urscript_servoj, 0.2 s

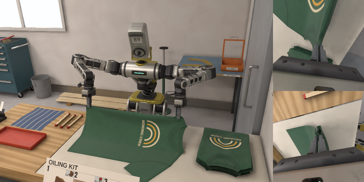R joints 128 59 -125 115 -81 75 -40, 428 -266 975, 17 0 -99, -99 -1 -17, 6. L joints 125 73 -120 111 -86 82 -54, 425 355 975, 18 0 -98, -98 -1 -18, 4. Torso joints 371. Base. Camera 1726 554 1729, -86 -31 -40, -32 95 -4
servoj([2.2322, 1.0250, -2.1807, 2.0029, -1.4194, 1.3065, -0.6953]) # right
rq_move(241) # right
servoj([2.1829, 1.2778, -2.0947, 1.9308, -1.4979, 1.4292, -0.9488]) # left
rq_move(246) # left
set_torso([0.371])
set_base([0.000, 0.000, 0.0000])

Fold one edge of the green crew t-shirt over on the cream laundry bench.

servoj([2.1854, 1.0752, -2.1500, 2.0680, -1.4744, 1.3162, -0.6557]) # right
rq_move(237) # right
servoj([2.1744, 1.3292, -2.1078, 1.9970, -1.5354, 1.4194, -0.9253]) # left
rq_move(253) # left
set_torso([0.370])
set_base([0.000, 0.000, 0.0004])
